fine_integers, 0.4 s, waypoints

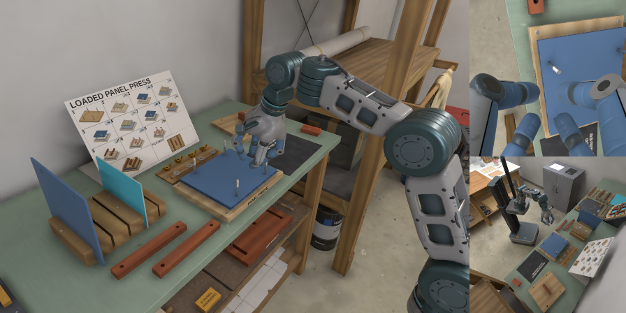R 580 -399 207, 24 -16 -96, 16 -96 21, 30, tips 0 -25 158, 25 0 158, 0 24 158, -25 0 157. Base. Camera 502 318 666, 15 -83 -54, -98 -19 2
58028,-39925,20747,29201,2771,3405,3000,0,-2471,15753,2483,0,15759,0,2429,15760,-2451,0,15743,0,0,0

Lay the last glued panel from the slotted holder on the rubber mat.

58033,-39960,20743,29205,2766,3407,2927,0,-2465,15706,2526,0,15799,0,2414,15716,-2530,0,15751,1867,4,61
